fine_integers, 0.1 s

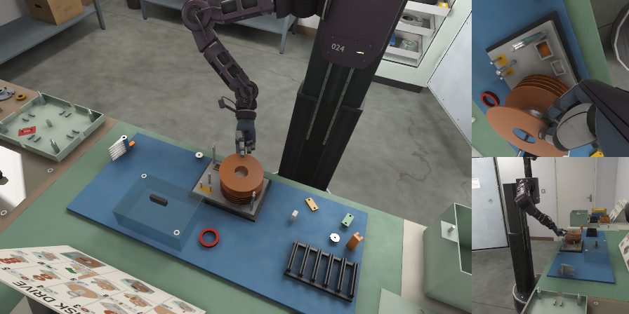R 404 -199 129, 92 39 -7, -6 -3 -100, 0, tips 12 34 104, 19 43 105, 5 43 105, -9 36 47, -18 35 42. Base. Camera 987 -20 799, -63 -22 -74, -37 93 5
40394,-19919,12908,-14352,9383,-8854,0,1173,3400,10394,1873,4274,10511,485,4348,10519,-851,3596,4711,-1830,3484,4244,0,0,0

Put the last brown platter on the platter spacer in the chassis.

40397,-19832,12813,-14491,9526,-8742,0,1254,5794,9201,1716,3256,10078,424,3349,9957,-861,3616,4708,-1799,3485,4236,-3,-10,-1
